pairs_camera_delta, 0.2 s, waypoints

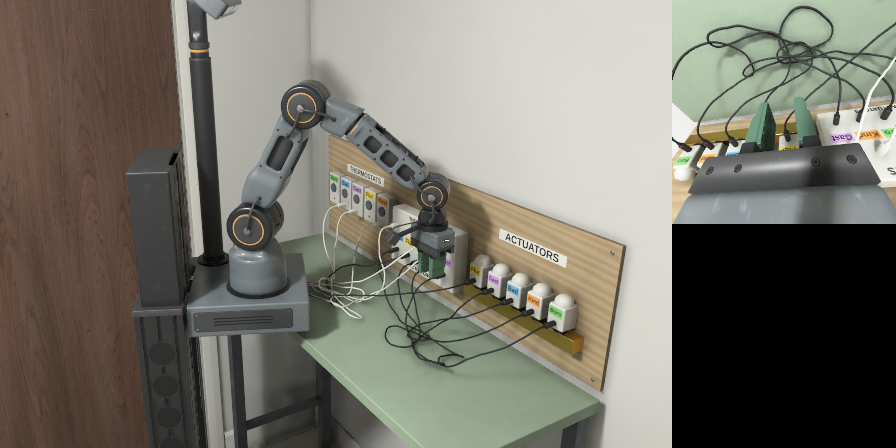R 221 103 1553, 3 93 36, -52 -30 80, 27. Base. Camera 837, 0 -94 -35

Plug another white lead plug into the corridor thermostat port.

position x=-2 y=-1 z=+0 rotation rx=+0.0 ry=-0.1 rz=-0.1 | base forward=-47 left=+0 turn_left=+0.0
